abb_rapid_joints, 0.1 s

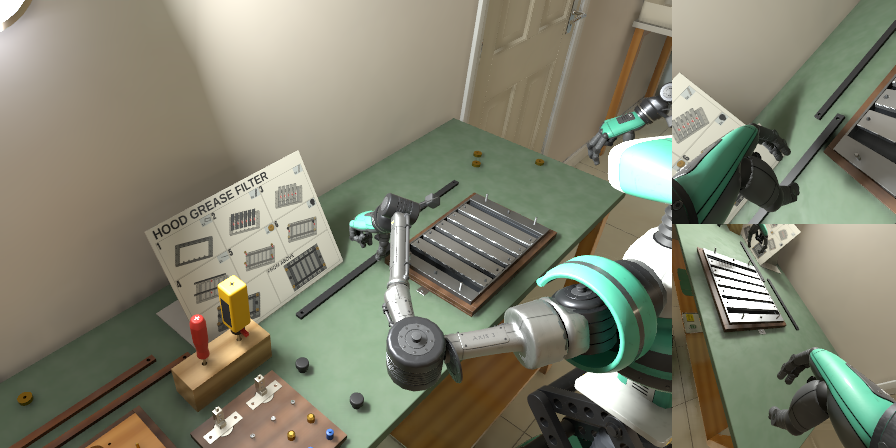R joints 60 89 -34 97 115 -77 -42, 469 -405 152, 0 0 -100, 63 78 0, 40, tips 14 20 124, 24 74 126, 7 75 125, -10 40 66, -21 40 59. L joints 78 73 -61 112 65 -68 37, 553 304 88, 2 0 -100, -100 4 -2, 39, tips 15 -20 124, 24 -74 125, 6 -74 125, -10 -40 65, -21 -39 59. Torso joints 195. Base. Camera -284 938 991, 66 -42 -62, -53 -85 1
T_ROB_R: MoveAbsJ [60.2,88.5,-34.3,97.3,115.4,-77.4,-41.9], vmax, fine, tool0;
T_ROB_R: g_MoveTo 40.1;
T_ROB_R: Set_thumb [14.5,19.5,124.4];
T_ROB_R: Set_index [23.7,74.4,125.8];
T_ROB_R: Set_middle [6.7,74.7,125.0];
T_ROB_R: Set_ring [-9.8,40.0,65.9];
T_ROB_R: Set_little [-21.1,39.6,59.0];
T_ROB_L: MoveAbsJ [78.2,73.4,-60.9,112.2,64.6,-68.0,37.0], vmax, fine, tool0;
T_ROB_L: g_MoveTo 39.4;
T_ROB_L: Set_thumb [14.7,-19.6,124.2];
T_ROB_L: Set_index [24.1,-73.9,125.0];
T_ROB_L: Set_middle [6.4,-74.1,125.2];
T_ROB_L: Set_ring [-10.3,-40.4,65.5];
T_ROB_L: Set_little [-21.3,-39.3,59.0];
Set_torso [194.6];
Set_base [0.0,0.0,0.0];

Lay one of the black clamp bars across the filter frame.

T_ROB_R: Set_thumb [14.6,20.0,124.4];
T_ROB_R: Set_index [23.6,74.1,125.8];
T_ROB_R: Set_middle [6.7,74.8,124.9];
T_ROB_R: Set_ring [-9.8,40.0,65.6];
T_ROB_R: Set_little [-21.8,39.6,58.5];
T_ROB_L: MoveAbsJ [77.1,71.5,-61.9,108.4,56.9,-71.8,48.4], vmax, fine, tool0;
T_ROB_L: g_MoveTo 39.5;
T_ROB_L: Set_thumb [14.9,-19.8,124.3];
T_ROB_L: Set_index [24.1,-74.1,125.0];
T_ROB_L: Set_middle [6.3,-74.1,125.1];
T_ROB_L: Set_ring [-10.4,-40.4,65.2];
T_ROB_L: Set_little [-21.4,-38.6,59.5];
